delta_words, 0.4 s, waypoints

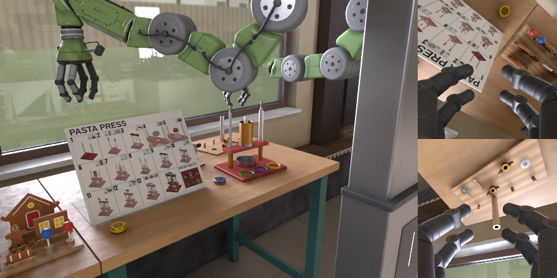R 118 276 1535, -9 94 33, -95 1 -31, 39, tips 18 -27 147, 18 27 147, -18 27 147, -18 -27 147. L -365 140 926, 0 100 -1, -30 -1 -95, 34, tips 19 25 146, 18 -25 146, -18 -25 146, -18 25 147. Base. Camera 509, -1 28 96, 100 2 0

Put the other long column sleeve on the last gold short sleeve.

R right 0 tipaway 0 open 1t500500500i500500500m500499500r500500500 L near 1 close 1t500500500i500501500m500500500r500500500 B576474499
